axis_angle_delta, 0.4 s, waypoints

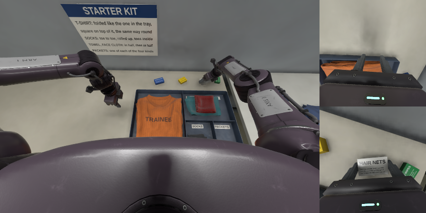R 698 -370 17, 32 13 -94, 37 -93 0, 85. L 425 235 150, 8 1 -100, 100 -3 8, 44. Base. Head 0 63. Camera 120 0 693, 45 0 -89, 0 -100 0

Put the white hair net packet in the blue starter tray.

right position: -0.1 0.0 1.0; rotation: -0.21 -0.86 -0.46 0.1; gripper: 8.3
left position: 0.0 0.0 0.0; rotation: -0.98 0.20 0.03 0.1
base: 0.0 0.0 0.0
head: 0.1 0.0
